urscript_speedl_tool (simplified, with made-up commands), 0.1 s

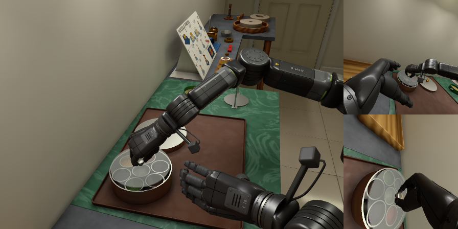R -101 586 646, -24 91 35, -83 -1 -55, 7, tips 15 31 124, 15 61 125, 7 45 63, -10 43 56, -22 42 51. L 84 416 422, -9 50 86, 97 24 -4, 96, tips 15 12 123, 21 -106 124, 4 -106 125, -13 -107 122, -28 -104 102. Camera 676, -1 54 84, 100 1 0

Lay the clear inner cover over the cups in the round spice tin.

right: speedl(in_tool([0.023, -0.001, 0.035, 0.00, 0.00, 0.00]), a=5)
right: rq_move(255)
right: set_thumb([0.000, 0.000, 0.000])
right: set_index([0.000, 0.000, 0.000])
right: set_middle([0.000, 0.000, 0.000])
right: set_ring([0.000, 0.000, 0.000])
right: set_little([0.000, 0.000, 0.000])
left: speedl(in_tool([0.000, 0.000, 0.000, 0.00, 0.00, 0.00]), a=5)
left: rq_move(0)
left: set_thumb([0.000, 0.000, 0.000])
left: set_index([0.000, 0.000, 0.000])
left: set_middle([0.000, 0.000, 0.000])
left: set_ring([0.000, 0.000, 0.000])
left: set_little([0.000, 0.000, 0.000])
